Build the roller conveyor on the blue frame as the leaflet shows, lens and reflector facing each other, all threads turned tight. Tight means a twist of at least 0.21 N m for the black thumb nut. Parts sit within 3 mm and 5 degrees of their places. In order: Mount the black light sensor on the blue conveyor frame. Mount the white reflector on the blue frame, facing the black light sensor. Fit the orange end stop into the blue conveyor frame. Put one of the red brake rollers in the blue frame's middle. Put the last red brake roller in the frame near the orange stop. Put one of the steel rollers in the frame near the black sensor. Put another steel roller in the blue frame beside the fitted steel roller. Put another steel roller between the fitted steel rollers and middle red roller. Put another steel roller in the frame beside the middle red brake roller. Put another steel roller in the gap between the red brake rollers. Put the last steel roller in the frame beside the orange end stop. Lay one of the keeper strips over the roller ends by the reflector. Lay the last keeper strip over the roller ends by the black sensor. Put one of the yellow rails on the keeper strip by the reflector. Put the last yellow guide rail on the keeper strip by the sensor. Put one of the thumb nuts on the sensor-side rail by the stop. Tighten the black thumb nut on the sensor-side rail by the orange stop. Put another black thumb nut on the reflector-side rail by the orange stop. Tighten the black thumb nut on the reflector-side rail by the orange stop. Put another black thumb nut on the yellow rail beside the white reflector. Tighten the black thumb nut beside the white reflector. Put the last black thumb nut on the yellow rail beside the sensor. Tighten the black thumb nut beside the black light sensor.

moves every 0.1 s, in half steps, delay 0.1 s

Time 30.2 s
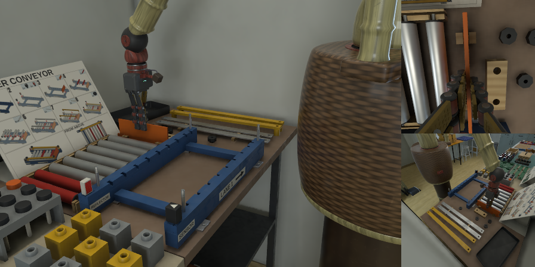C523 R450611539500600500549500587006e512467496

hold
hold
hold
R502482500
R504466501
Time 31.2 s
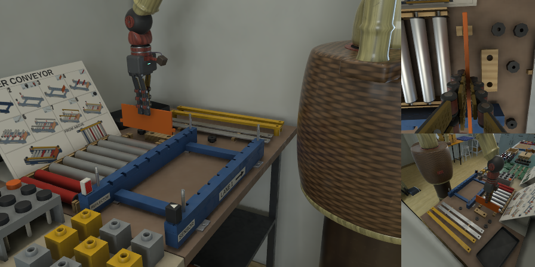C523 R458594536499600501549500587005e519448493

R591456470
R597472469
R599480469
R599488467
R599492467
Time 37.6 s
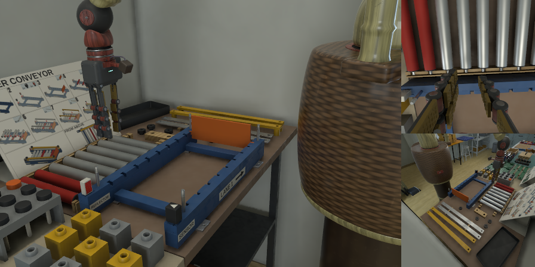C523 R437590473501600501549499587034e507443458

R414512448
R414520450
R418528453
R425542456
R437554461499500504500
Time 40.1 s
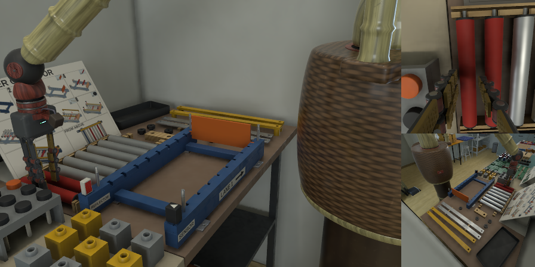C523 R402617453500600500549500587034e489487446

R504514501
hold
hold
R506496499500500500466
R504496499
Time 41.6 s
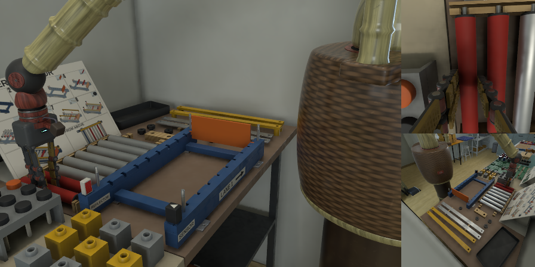C523 R402620453500600500549500587029e489489446

R504442501
R504422501
R512404500
R526400502500500500500
R550408507
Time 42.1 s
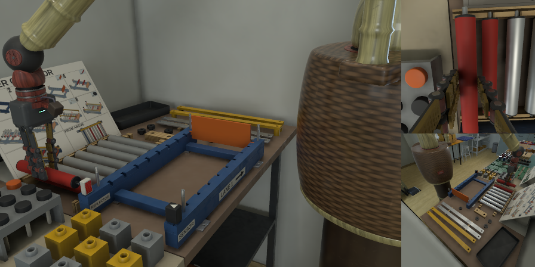C523 R404603454499600500549500587029e492468446

R573426512
R591446514
R599460515
R601472514
R603478514
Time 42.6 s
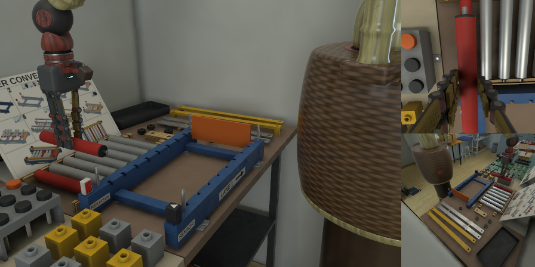C523 R426588457498600500549501587029e504442449

R605484516
R605488516
R605492516
R605496516
R605500514
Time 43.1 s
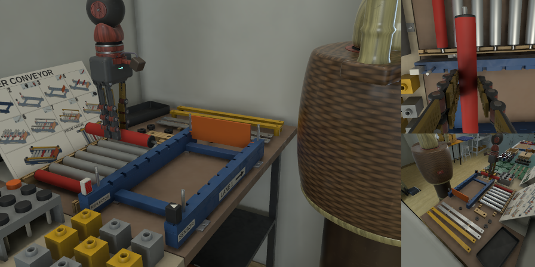C523 R454586462498600500549500587029e515428452

R605506514
R603514516
R597526515
R577550512
R554568507
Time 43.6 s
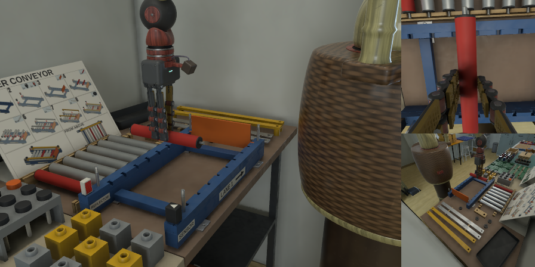C523 R481592466499600500549501587029e520427457

R526568503
R508556501
R504536499
R504520499
R504504499
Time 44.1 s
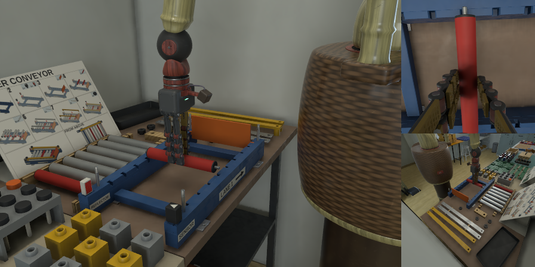C523 R485608467500600500549500587029e514438459

hold
hold
hold
hold
hold
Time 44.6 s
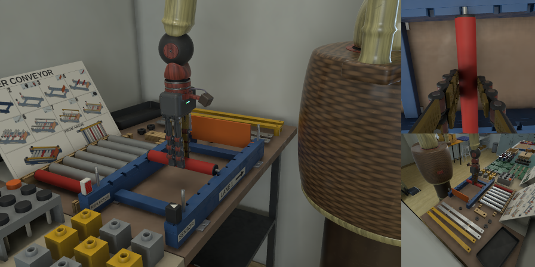C523 R486609467499600500549500587029e514439459

R500496500
hold
hold
hold
R502500498
R500504498
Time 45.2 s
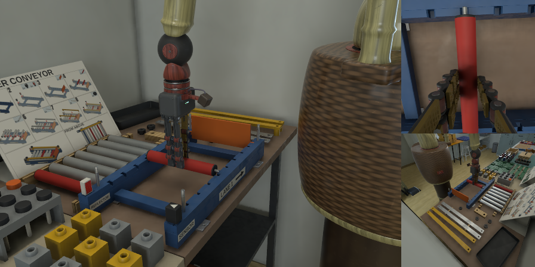C523 R485609467499600500549500587029e514439459

R500510498
R502514500
R504512501
R504504501
R502498498
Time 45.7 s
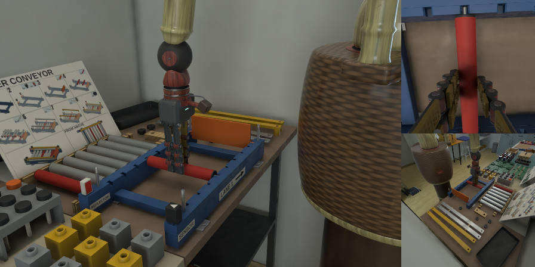C523 R485613467500600500549500587029e512443459

hold
hold
hold
R502498500500500500510
R502498500500500500505
hold
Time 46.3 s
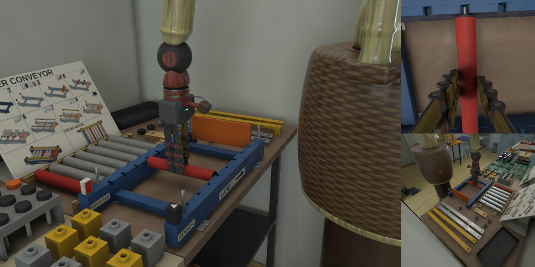C523 R485613466500600500549500587029e512443459

hold
hold
hold
hold
hold
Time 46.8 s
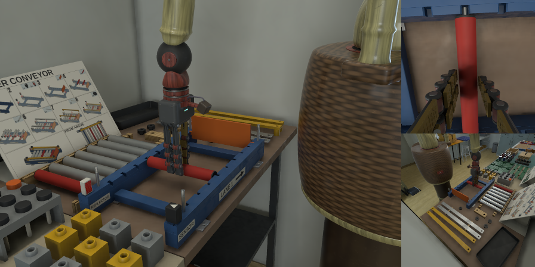C523 R485614466500600500549500587034e512443459

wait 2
R504478501
R500460500
R482448500
R460448497
R430460497
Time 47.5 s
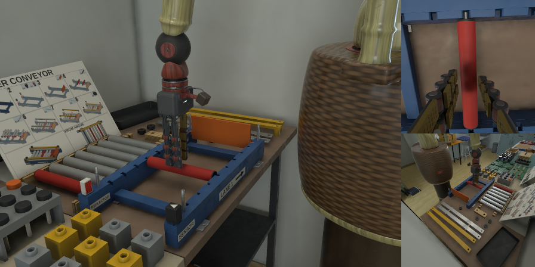C523 R483607466499600500549500587034e515437459

R408476496
R398488496
R400494496
R402496497
R402494495
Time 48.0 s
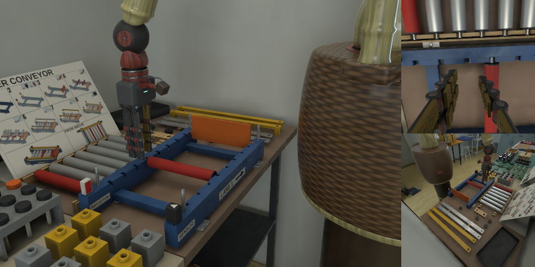C523 R459601466501600500549499587034e509440455

R400494495
R400496496
R400500496
R400504496
R404512495
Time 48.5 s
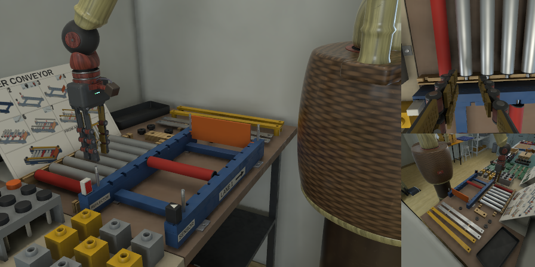C523 R430601464501600500549499587034e500453453

R412520496
R434530497
R458536498
R482530500
R498518500
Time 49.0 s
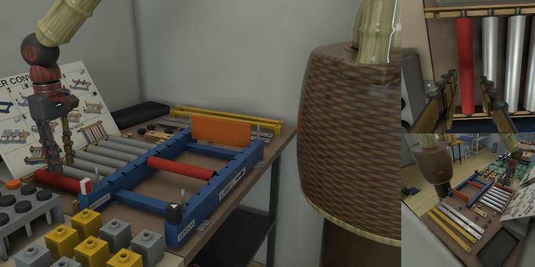C523 R408610464501600500549499587034e492477452

R504506501
hold
hold
hold
R504508499
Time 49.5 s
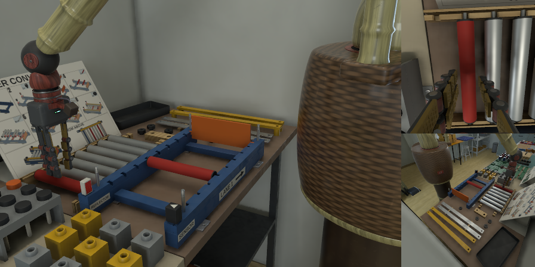C523 R408612464500600500549500587034e491478452

R504520499
R504528499
R502528498
R504522499
R504512499
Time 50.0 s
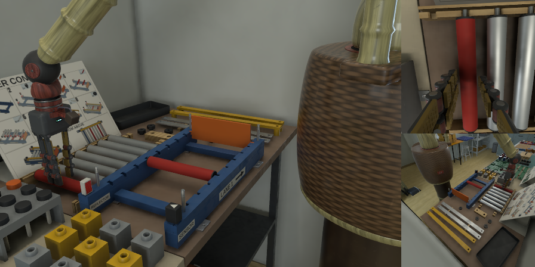C523 R408619463500600500549500587034e491485452

R504502501
hold
hold
R502496498500500502466
R502496498
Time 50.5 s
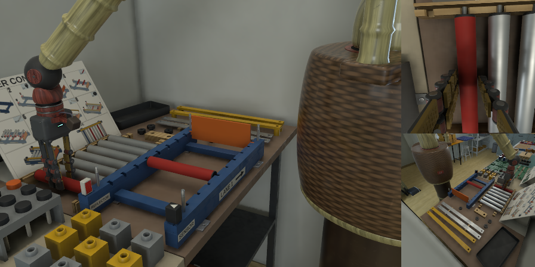C523 R408621464500600500549500587034e491485452

hold
hold
hold
hold
hold
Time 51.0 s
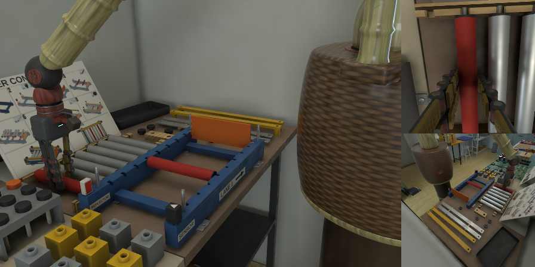C523 R408621464499600500549500587029e491485452

hold
hold
hold
R504482499
R506464499500500500500
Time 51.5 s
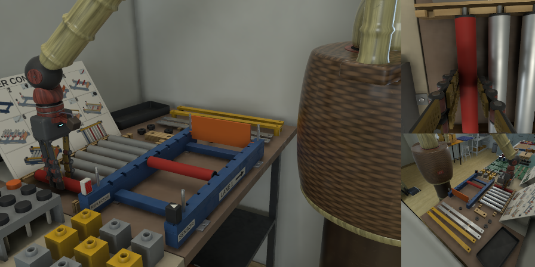C523 R408621464499600500549500587029e491484452

R510440503
R523428507
R552428517
R579438529
R596456537
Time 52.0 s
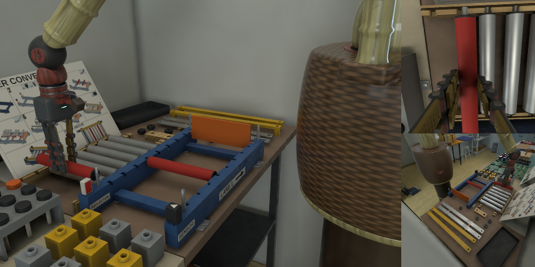C523 R415606466498600501548500587029e496462454

R602470538
R604482538
R604488538
R606494539
R606496537
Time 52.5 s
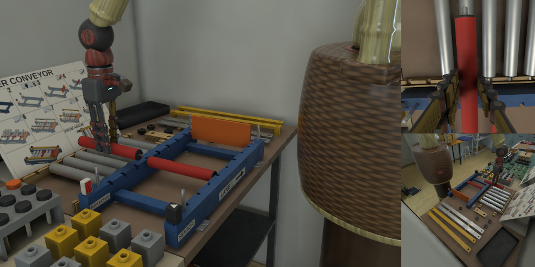C523 R443601477498600500548501587029e507446462

R606496537
R604494538
R604494538
R604496538
R604496538
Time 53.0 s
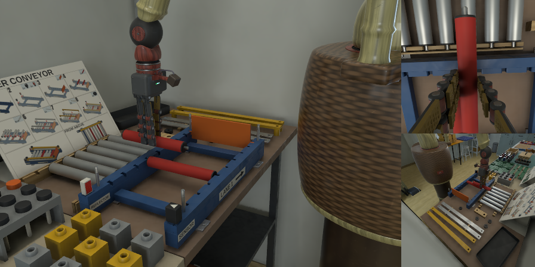C523 R471601487498600500549501587029e518437471

R604498536
R602502536
R596508535e524500544
R577518529500500498500e513512540
R556526520e504524533
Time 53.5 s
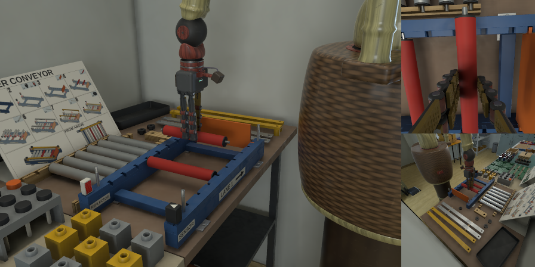C523 R498603498499600500548501587029e527434482

R529528508e495528520
R510518501e491524509
R502506498e492514503
Re495510503
hold
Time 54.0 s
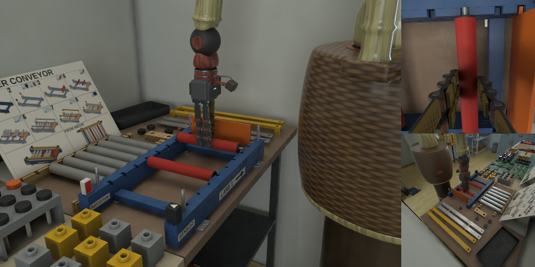C523 R503609499500600500549500587029e526438485

hold
hold
R502500500
R502504500
R502510500
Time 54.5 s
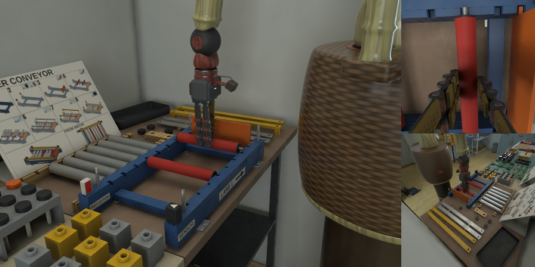C523 R504610499500600500549500587029e526439485

R502514500
R502512498
R504508499
hold
hold
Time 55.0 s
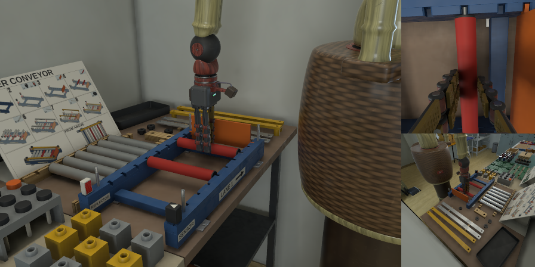C523 R503614500500600500548500587029e525442486

hold
hold
R502496500500500500510
R502496500500500500506
hold
R502496498
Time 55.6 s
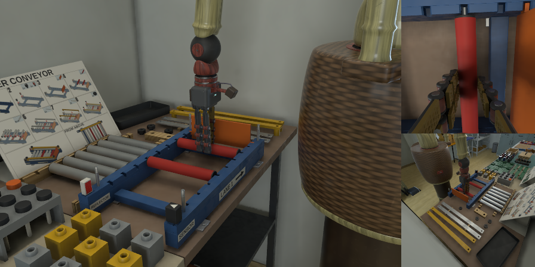C523 R503614500500600500549500587032e525443486

hold
hold
hold
hold
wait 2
R502478500
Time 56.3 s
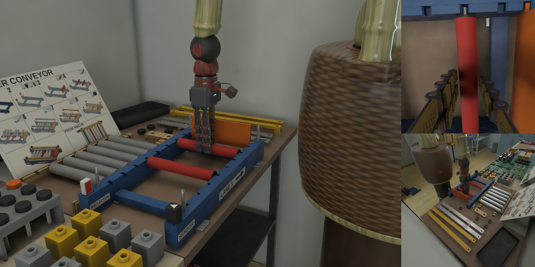C523 R503614499500600500549500587035e525443486

R498460498
R483446494
R461446487
R430458480
R407476473
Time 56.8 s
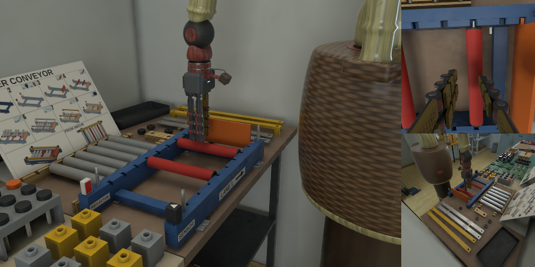C523 R497603497499600501549500587035e526434481

R397490472
R397494472
R399496470
R399494470
R401494470
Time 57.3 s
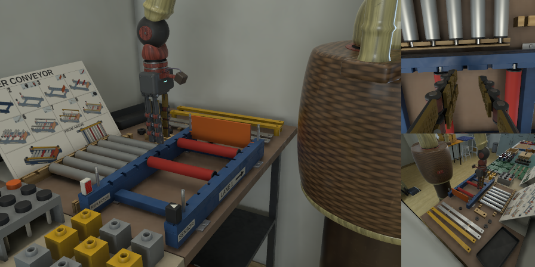C523 R465601489501600500549499587035e514440470

R399494472
R399498470
R397498470
R399500470
R399502470
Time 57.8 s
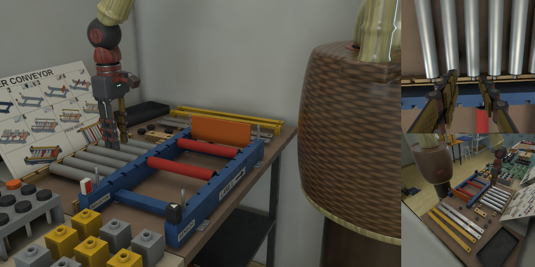C523 R439601481501600500548499587035e505449464

R403510471
R409520474
R432532481
R457536488
R481530493
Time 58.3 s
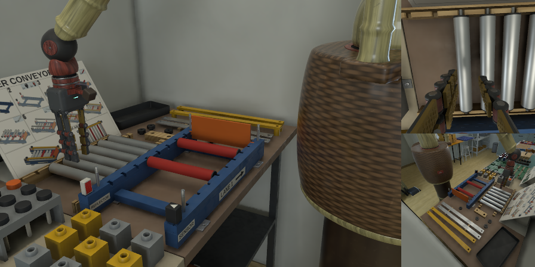C523 R415608475501600500549499587035e495468459

R496520497
R504508501
hold
hold
hold
